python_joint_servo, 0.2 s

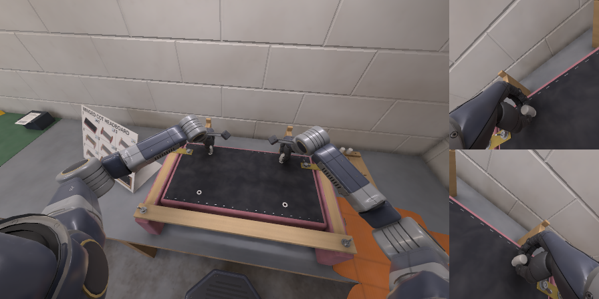R joints 37 55 -71 85 31 -72 38, 598 -166 189, -1 0 -100, 100 1 -1, 14, tips 16 31 124, 24 61 125, 6 58 125, -10 43 56, -22 42 51. L joints 38 65 -84 85 37 -68 49, 597 158 188, 0 0 -100, -100 -1 0, 14, tips 14 -32 124, 23 -62 125, 6 -59 125, -10 -43 56, -22 -42 51. Torso joints 700. Base. Camera 112 12 739, 66 10 -75, 16 -99 0
right.servo_j([0.651, 0.962, -1.245, 1.480, 0.533, -1.264, 0.662])
right.gripper.move(0.014)
right.move_thumb(0.016, 0.031, 0.124)
right.move_index(0.024, 0.061, 0.125)
right.move_middle(0.006, 0.058, 0.125)
right.move_ring(-0.010, 0.043, 0.056)
right.move_little(-0.022, 0.042, 0.051)
left.servo_j([0.671, 1.126, -1.458, 1.483, 0.644, -1.186, 0.859])
left.gripper.move(0.014)
left.move_thumb(0.014, -0.032, 0.124)
left.move_index(0.023, -0.062, 0.125)
left.move_middle(0.006, -0.059, 0.125)
left.move_ring(-0.010, -0.043, 0.056)
left.move_little(-0.022, -0.042, 0.051)
torso.move(0.700)
base.move(0.000, 0.000, 0.000)

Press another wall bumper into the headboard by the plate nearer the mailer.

right.servo_j([0.652, 0.953, -1.250, 1.474, 0.526, -1.254, 0.661])
right.gripper.move(0.001)
right.move_thumb(0.018, 0.047, 0.120)
right.move_index(0.022, 0.049, 0.122)
right.move_middle(0.006, 0.054, 0.123)
right.move_little(-0.021, 0.041, 0.051)
left.servo_j([0.671, 1.116, -1.463, 1.477, 0.635, -1.177, 0.859])
left.gripper.move(0.001)
left.move_thumb(0.017, -0.048, 0.119)
left.move_index(0.021, -0.050, 0.121)
left.move_middle(0.006, -0.055, 0.123)
left.move_little(-0.021, -0.041, 0.051)
